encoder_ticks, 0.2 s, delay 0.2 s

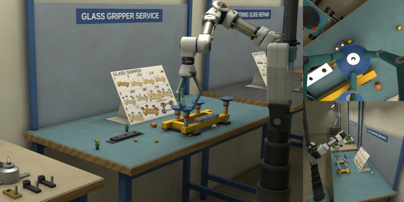R joints 121 5 -111 114 112 -64 90, 419 127 145, 0 0 -100, 99 15 0, 51, tips 0 -31 199, 28 16 199, -28 16 199. Torso joints 376. Base. Camera -238 2114 618, 38 -90 -21, -92 -39 2
3421,2106,788,3350,3319,1324,3072,51,0,-31,199,28,16,199,-28,16,199,376,0,0,2048

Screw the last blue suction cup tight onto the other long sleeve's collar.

3513,2053,708,3345,3408,1428,3740,71,0,-43,200,36,22,200,-35,21,201,375,0,0,2048
